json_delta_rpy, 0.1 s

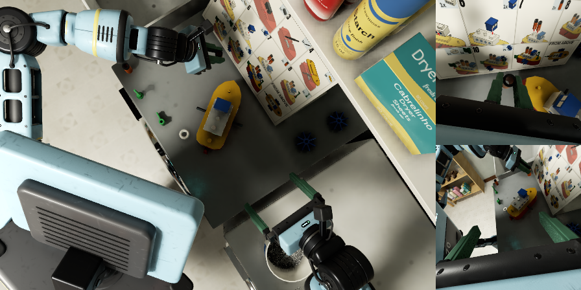R 458 -144 317, 5 80 -60, 97 -18 -17, 110. L 628 204 127, 55 -33 -76, -50 -86 1, 20. Base. Camera 405 -33 1069, 5 6 -100, 73 -69 0

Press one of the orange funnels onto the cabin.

{"left": {"position": {"x": -9.1, "y": -7.7, "z": 18.3}, "rotation": {"roll": 0.0, "pitch": 0.0, "yaw": -0.6}, "grip": 0.08}}
